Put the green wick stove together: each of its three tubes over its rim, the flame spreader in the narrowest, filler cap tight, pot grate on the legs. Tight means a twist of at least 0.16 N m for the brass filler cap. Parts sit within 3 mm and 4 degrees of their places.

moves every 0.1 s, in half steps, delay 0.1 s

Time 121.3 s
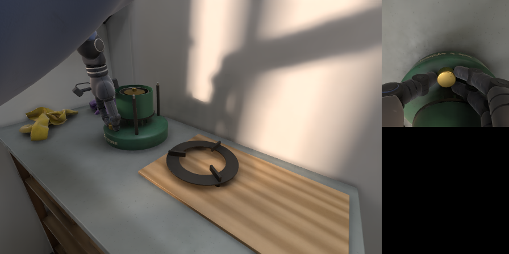C527 R434579408511599509442499581027t500474676i515524677m485524678e501453334

Rt500494500i500508501m500507500
R499500498t500494500i500508501m500505500
Rt500498500i500508501m500502500
Ri500508502
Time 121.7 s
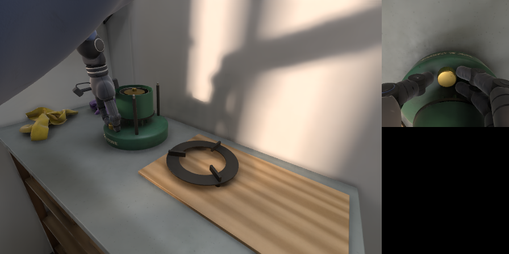C527 R434579408511599509442499582039t500468676i515530677m485530678e501453334

hold
hold
R496502502499480498500i500506502
R496502502499460498500e499492494
R496502500499450498500i500505502
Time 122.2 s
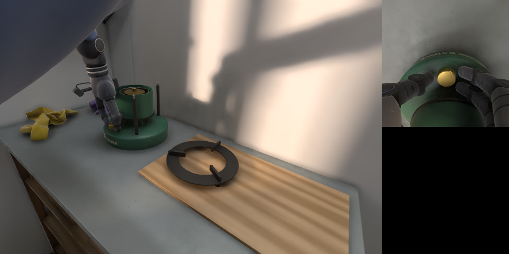C527 R434579408510599510432500573040t500468676i515532677m485530678e501452333

R497502499499450498500i500504502
R499502498500460500500
R499502498500472500500t500503500i500498501m500496500
R499500498500484500500t500510500i500486499m500489500
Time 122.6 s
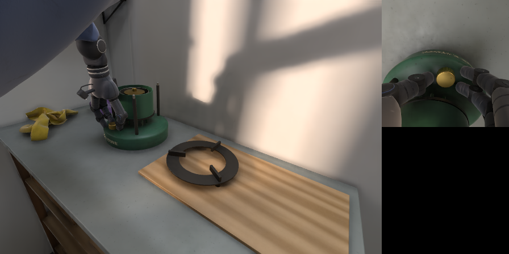C527 R433579408507599512414500551041t500469676i515535679m485529678e503450331

R498500501t500510501i500485499m500489500e496496500
Rt500511501i500485499m500488500e496498502
Rt500498500i500487499m500499500
Rt500509496i500495497m500494497
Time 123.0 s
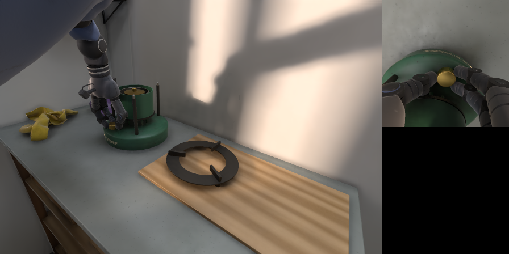C527 R434579408506599512412500548025t500474678i515523679m485521679e502449331

Rt500519492i500490495m500487494
Rt500528488i500485493m500482493
R497502499502502499500t500525489m500484494
R497502499502510499500t500525490i500483494m500483494
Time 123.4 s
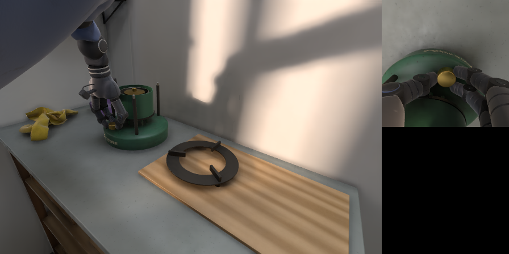C527 R434579408506599512413500548022t500476676i515523678m485519677e502449331

R497502499500520500500
R497502499500530500500t500524490m500482493
R499502498499538498500
R499502498499540498500
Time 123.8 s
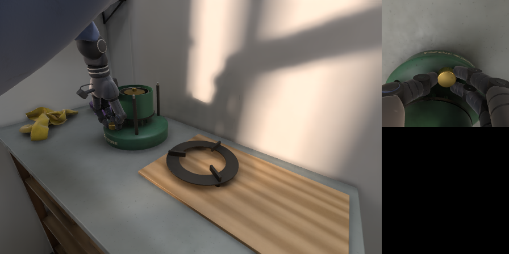C527 R434579408508599511423500564022t500477676i515522677m485520677e502451332

R499502498499540498500e489512513
R500502500500536500500
R501502502502530499500i500486496m500479492
R503502501501518497500
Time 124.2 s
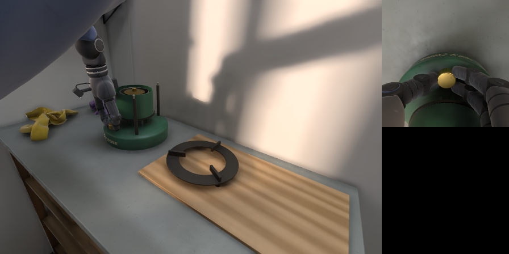C527 R433579408510599508439500579021t500477676i515520677m485521678e501453334

R500502500499510498500t500518493i500490497m500484494
Rt500506498i500496499m500494498
Rt500499500i500501500m500501500
Rt500498500i500502500m500502500
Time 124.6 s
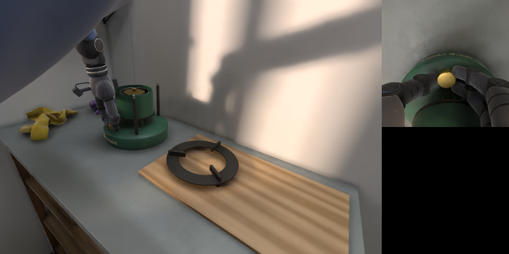C527 R433579408511599508441500581023t500475676i515521677m485522678e500453334

Rt500497500i500504500m500503500
Rt500496500i500505501m500504500
R502502499t500494500i500508501m500507500
Rt500493501i500509502m500505500
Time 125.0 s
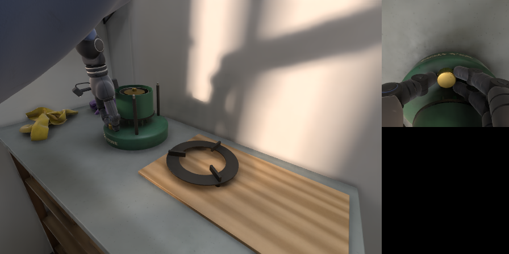C527 R434579408511599507442500582030t500472676i515524676m485527678e500453334

Rt500493501i500510502
Rt500495501i500510503
Rt500496501
Rt500498500i500507502
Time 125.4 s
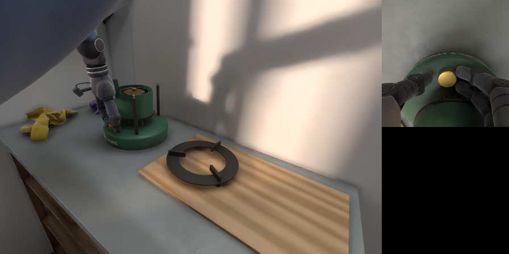C527 R434579408511599508442500582041t500465677i515527677m485530678e501453334

Rt500504499i500501501m500497499
Rt500510498i500497500m500494499
Rt500514496i500494499m500491497
R497500499t500500501i500504502m500502501
R495486496m500505501
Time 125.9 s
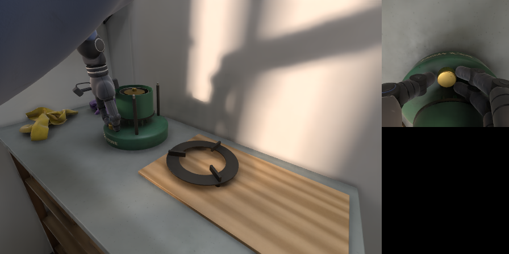C527 R434579408511599508443500582027t500475674i515525676m485523676e501453334

R492464490t500493503i500507503
R488434486t500497501i500503501e492462477
R486412483t500499500e489448467
R485396481i500499499e491444462
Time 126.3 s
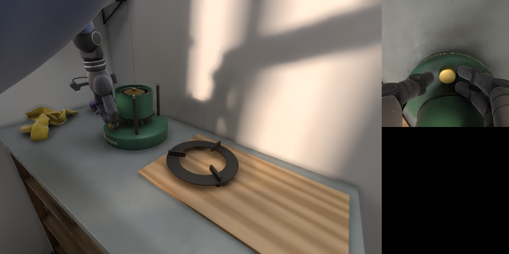C527 R432570406511599508443500582039t500468677i515531679m485529678e499446330

R490392478e493444458
R498392476500496500500e499444453
R504394475498490501500t500496500i500504500m500504500e505446447
R517394473496484502500t500488499i500512500m500513500e516450441
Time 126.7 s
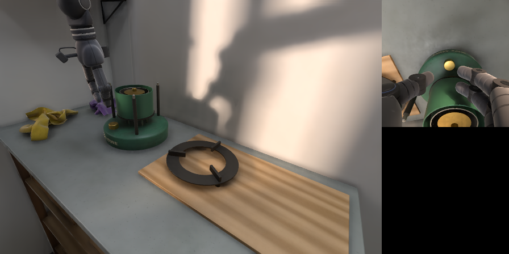C527 R431548401511599509441499581039t500468677i515530678m485530678e499433319

R529398470496480502500t500486499i500515500m500515500e521448434
R547408465497476504500t500489500e519434414
R562424464496474505500i500506500e530440408
R582448462496472505500e552468419
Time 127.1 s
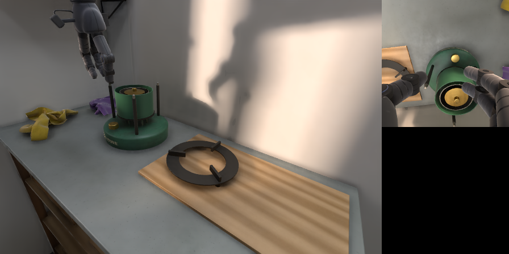C527 R439528395507599509429499571066t500455676i515544678m485544678e504421301

R594474464496470505500e571492434
R602504469496470505500e577508444
R599526473496470505500
R591544475496468505500
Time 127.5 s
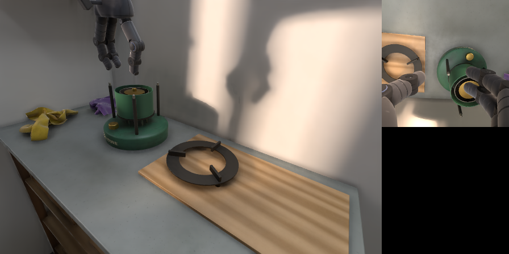C527 R459525387502600507416498554068t500454677i515545678m485545678e520421288

R586554478497468504500e577542478
R579568482496470502500e575550486
R571578484496472502500e565550494
R564584488497474504500e555548497
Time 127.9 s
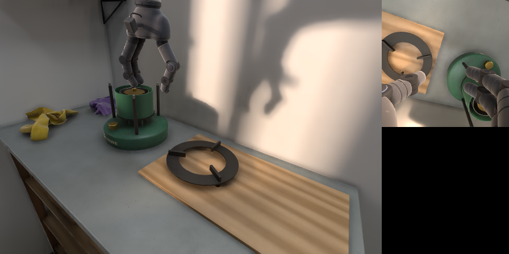C527 R477538383497600504406496533068t500454677i515545678m485545678e535430285

R556588490497476504500e550548500
R547594490499478503500e546552509
R538598491498482501500e541554516
R528600494500488500500e537556521
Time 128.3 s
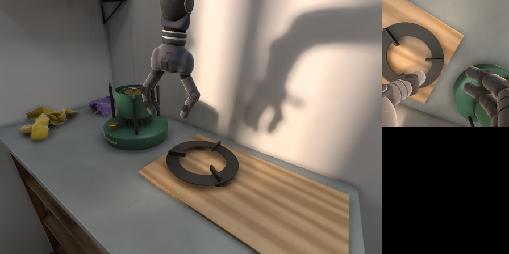C527 R489557381494600502402493517068t500454677i515545678m485545678e544440286

R519598497e531556524
R510580497e523546522
R504558498e515534519
R499530498
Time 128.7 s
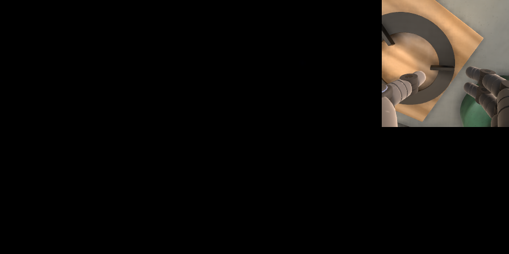C527 R493577380493600501401493513068t500454677i515545678m485545678e549449290

R497508499500500500500
hold
hold
R497518499
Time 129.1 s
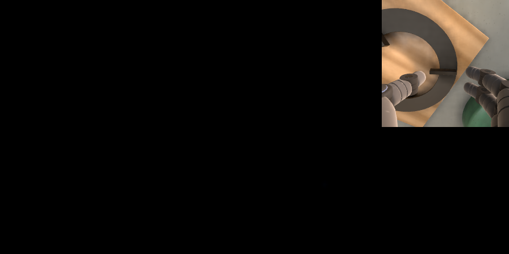C527 R493579380493600501401493513068t500454677i515545678m485545678e549450291

R498538501
R500550500500498500500
R498546501
R496536497e505522513
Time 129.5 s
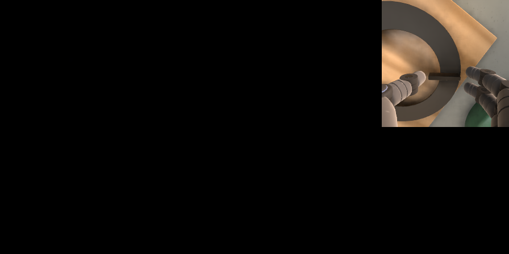C527 R493589380493600501401493512068t500454677i515545678m485545678e551456294

R496522497
hold
R497506499t500508500i500492500m500492500
Rt500512500i500488500m500488500
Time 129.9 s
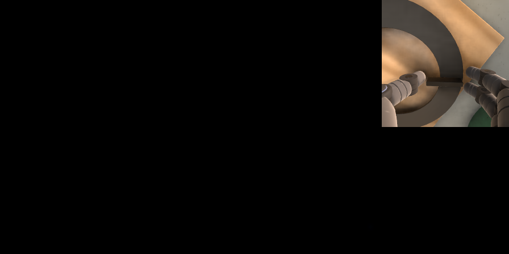C527 R493591380494600501401494512067t500454677i515544678m485544678e550456296

Ri500488500m500488500
Rt500502500i500499500m500499500
Rt500508498i500496499m500497499
Rt500517496i500490497m500490497
Rt500523494i500485496m500485496
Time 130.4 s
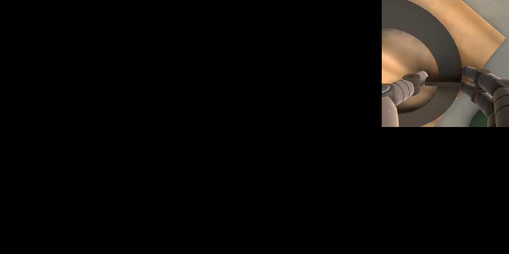C527 R493591380495600501401495512055t500459676i515536678m485536678e550456296

hold
Rt500524494i500483496m500483496
hold
Ri500483496
Rt500524494
R496500497
R496494497
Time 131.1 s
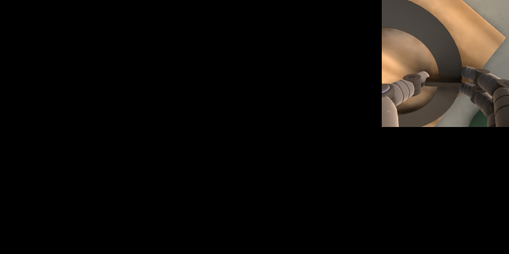C527 R493591380494600501401494512052t500460676i515535677m485535677e550456296

R497482499
R497466499
R497454499
R497452499
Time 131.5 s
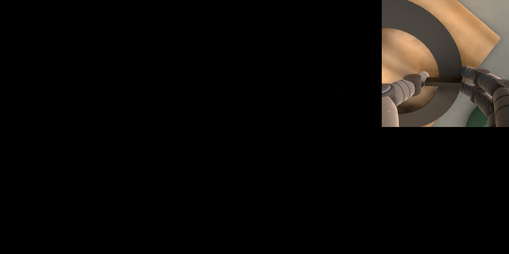C527 R493586380492600501401492512052t500460676i515535677m485535677e551455293

R497460499
R497478499e491488500
Re491492505
R498496501
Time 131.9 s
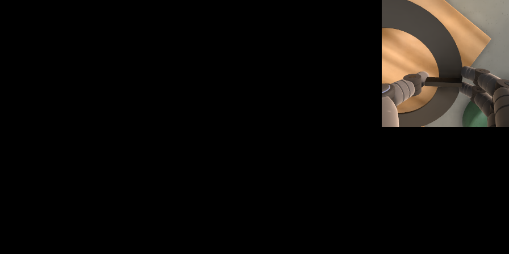C527 R493582380492600501401492512052t500460676i515535677m485535677e551452291

hold
R496480500500500496500
R494458501
R485430506
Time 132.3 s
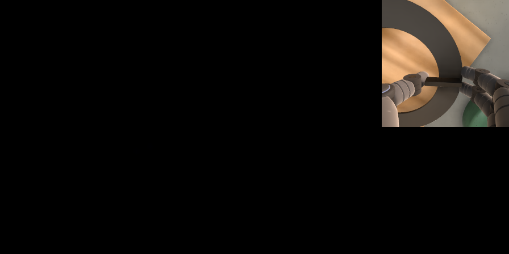C527 R493578380493600501401493512052t500460676i515535677m485535677e550450290

R477410512498502496500e470456491
R466400521500504496500e458450498
R457402526498504496500e451450506
R450404530498504496500e447454515
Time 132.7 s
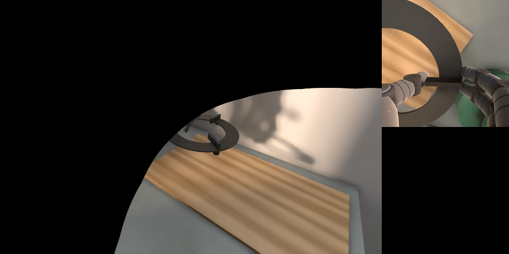C527 R487559384493600502401493514052t500460676i515535677m485535677e542441289

R444410535498506496500e441456521
R437418539500506496500e436460528
R430424543500506496500e431464536
R423432547500508496500e426470543
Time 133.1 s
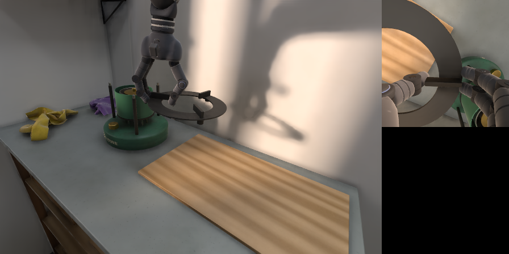C527 R475542392494600502402494519052t500460676i515535677m485535677e530432294

R419442549498508496500e421476548
R416450551500506496500e419482551
R412460553500506496500e416488555
R410472556500506496500e414494559
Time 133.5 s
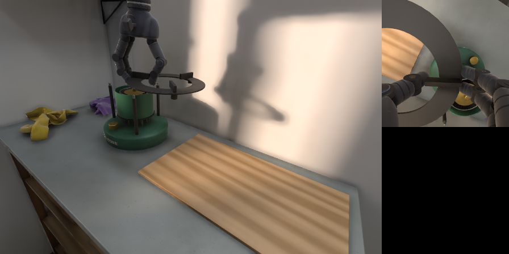C527 R458532403496600501403495524052t500461676i515535677m485535677e514428304

R406484558500506496500e413502561
R406494558e416510562
R409506554499502498500e419516560
R421510548499502498500e428518551
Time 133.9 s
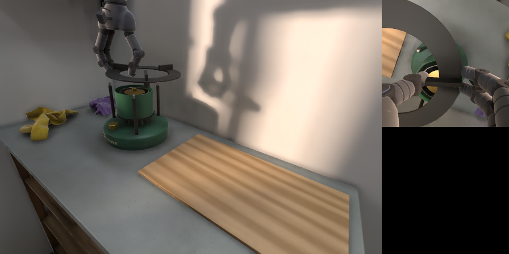C527 R439532415496600501404496527052t500461676i515535677m485535677e497430317

R438512536e442516541
R461508521e464512526
R483500507e483506511
R496496500e494502501
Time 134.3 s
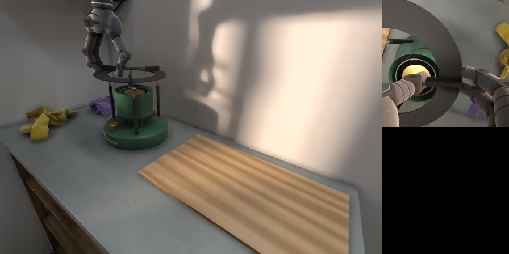C527 R430534421497600501404496527052t500461676i515535677m485535677e489432323

Re497500499
R499496498501500497500
R498500508
R496504523
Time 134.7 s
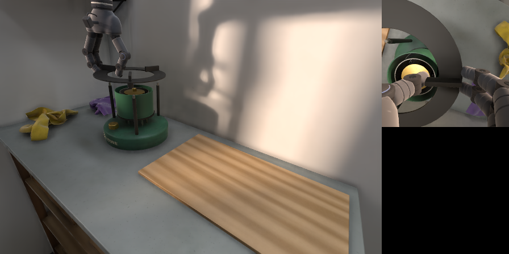C527 R430534422496600502404496527052t500461676i515535677m485535677e489432323

R494510535
R493518541501500497500
R493522533
R494520519
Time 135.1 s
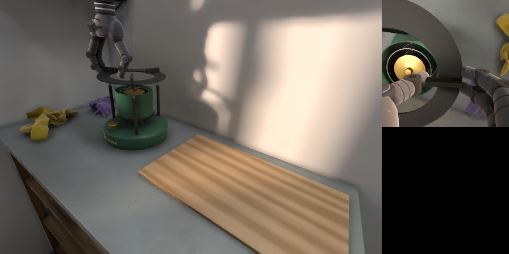C527 R430538429496600502404496527052t500461676i515535677m485535677e484436328

R497514506
R498506501
hold
hold
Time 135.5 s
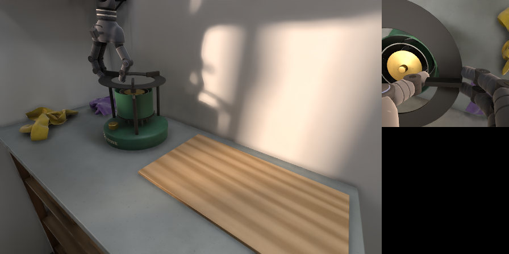C527 R429541431496600502404496527052t500461676i515535677m485535677e484438329

hold
R498502496e498504501
R498508496e499506503
R498512496e498508505
R497510499e497508506
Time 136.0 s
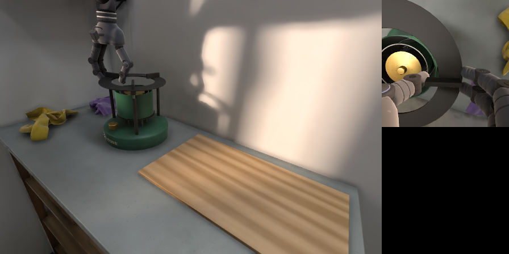C527 R429543430496600502404496527052t500461676i515535677m485535677e485439330

R497510499e497508506
R497510499e496508505
R498506496e496506505
Re495504503
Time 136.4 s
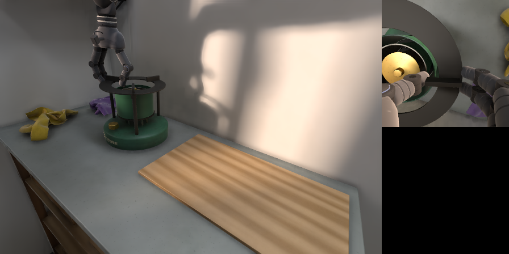C527 R429546430496600502404496527052t500461676i515535677m485535677e486440331

hold
hold
R497498499500500500500t500518496i500487498m500487498
Rt500506499i500495499m500496499
Rt500499500i500501500m500501500
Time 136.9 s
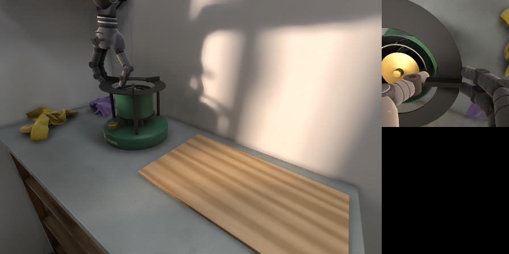C527 R429546430496600502404495527052t500460676i515536678m485535677e487441331

Rt500498500i500502500m500502500
Rt500497500i500503500m500503500
Rt500496500i500504500m500504500
Rt500494500i500508500m500507500
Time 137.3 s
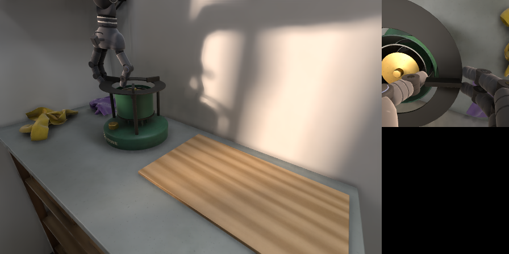C527 R429546430496600502404496527059t500457676i515539678m485538677e486440331

Rm500507500
Rt500498500
hold
R499496498
R499484498m500501501e489492497
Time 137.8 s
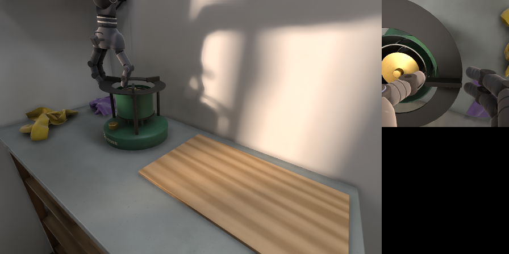C527 R429546430496600502404496527070t500453676i515545678m485545677e486440331

R498466496
R494442494
R491424487t500496500i500505500m500504500
R478418469t500487501i500513501m500512500
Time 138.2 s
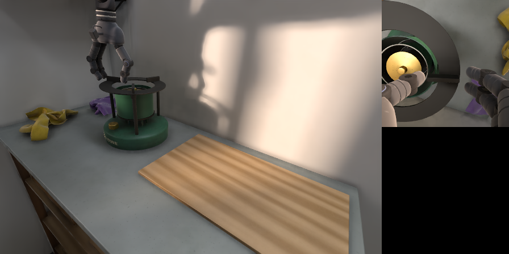C527 R429537430496600502404496527070t500453676i515545678m485546678e483435327

R465418449t500479501i500521501m500520500
R456426435t500476500i500525500m500526500e487456459
R453436430t500474499i500527499m500522500e490458460
R460452440t500476500i500526499m500525500
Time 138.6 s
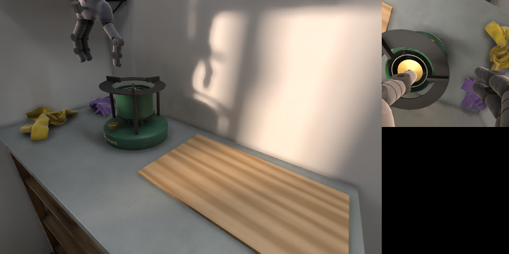C527 R422522419496600503404496527116t500430677i515568679m485569679e481425318

R472466456t500483500
R484482479t500492500m500512499
R493494492t500496499
hold
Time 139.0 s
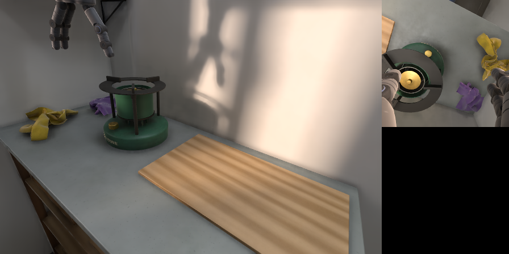C527 R417516412496600503404496527152t500409677i515591678m485590678e481422315

Rt500499500
hold
hold
hold
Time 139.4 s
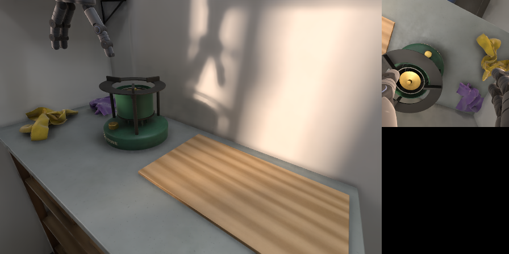C527 R417516412496600502404496527152t500408677i515591678m485591678e481422315

hold
hold
hold
hold
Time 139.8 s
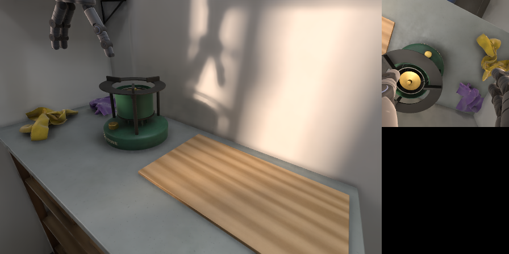C527 R417516412496600502404496527152t500408677i515591678m485591678e481422315

hold
hold
hold
hold
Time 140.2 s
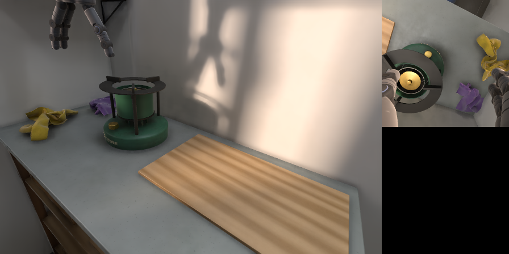C527 R417516412496600502404496527152t500408677i515591678m485591678e481422315

done
